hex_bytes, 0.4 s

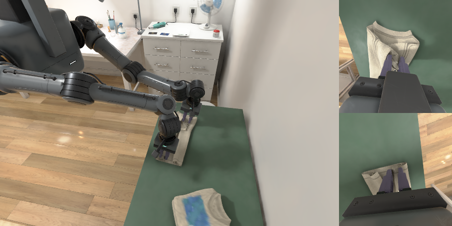R -32 686 450, -13 99 5, -94 -13 31, 18. L 88 676 669, -15 99 6, 94 16 -31, 22. Base. Camera 715, -1 69 73, 100 1 0

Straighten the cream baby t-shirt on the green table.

8017B27F88738007FFCF67FE8647FF7B37F6802C3E800800800
